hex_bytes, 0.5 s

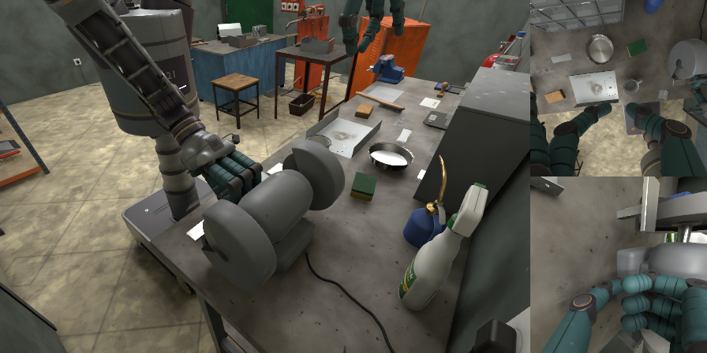R -58 501 484, 57 68 -46, 53 -73 -43, 0, tips 0 0 232, 37 17 173, 0 18 174, -37 17 173. L 263 162 800, 0 100 0, -73 0 -69, 29, tips 0 30 232, 37 -164 207, 0 -27 235, -37 -164 207. Camera 547, 0 63 78, 100 0 0

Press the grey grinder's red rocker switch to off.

7F8878849800800800FFF80080F8058008008008008008008008008007F97FF7FE800800800DB9800800800800800800800800800800800800
